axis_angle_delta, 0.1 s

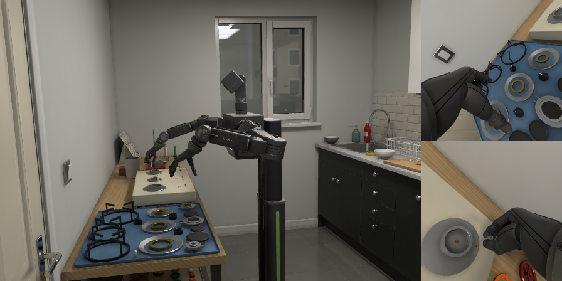R 558 -524 138, 0 0 -100, 100 -1 0, 3, tips 13 30 104, 21 44 106, 5 48 105, -8 36 47, -18 35 42. L 414 396 259, 0 0 -100, -97 25 0, 81, tips 13 10 103, 18 -89 104, 3 -90 105, -11 -90 102, -24 -88 86. Base. Camera 537 1912 609, -16 -98 -14, -99 16 -3

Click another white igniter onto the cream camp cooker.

right position: 0.0 0.0 -0.8; rotation: 0.02 0.86 0.51 0.3; gripper: 0.0; thumb: 0.1 0.9 -0.3; index: -0.1 -0.3 -0.1; middle: 0.0 -0.5 -0.2; ring: 0.0 0.0 0.0; little: 0.0 0.0 0.0
left position: 0.0 0.0 0.0; rotation: -0.99 -0.17 0.01 0.1
base: 0.0 0.0 0.0
